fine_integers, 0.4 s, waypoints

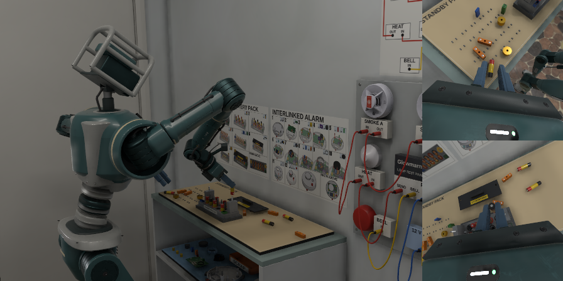R 452 -62 143, 71 -1 -71, -13 -99 -11, 13. L 374 350 68, 42 -56 -72, -85 -51 -9, 25. Base. Camera -473 -1561 646, 48 85 -19, 87 -50 -3
45219,-6154,14332,-28435,2497,-11838,1264,37403,35017,6830,22976,-13539,9985,2463,0,0,0

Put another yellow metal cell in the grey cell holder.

44432,-4843,10252,-29074,30,-11994,0,37266,36071,5447,23014,-12418,9548,2463,-19,-11,0
